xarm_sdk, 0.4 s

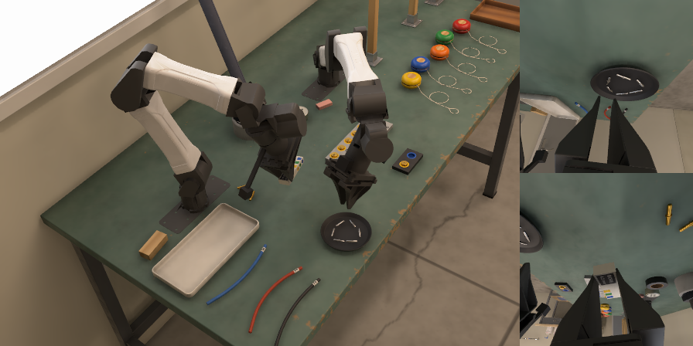R 251 -172 88, 5 48 -87, -98 -15 -14, 26. L 401 -140 59, -13 -56 -81, 97 -22 0, 18. Camera 903 -954 1081, -49 53 -69, 78 61 -9
right.set_servo_cartesian([250.6, -172.3, 87.7, -171.0, 27.7, -76.8])
right.set_gripper_position(293)
left.set_servo_cartesian([401.2, -140.2, 58.9, -179.8, 35.4, 77.1])
left.set_gripper_position(200)

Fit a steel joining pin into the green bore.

right.set_servo_cartesian([250.5, -172.5, 89.0, -170.4, 27.8, -75.8])
right.set_gripper_position(179)
left.set_servo_cartesian([400.5, -139.2, 55.0, -179.3, 35.1, 77.5])
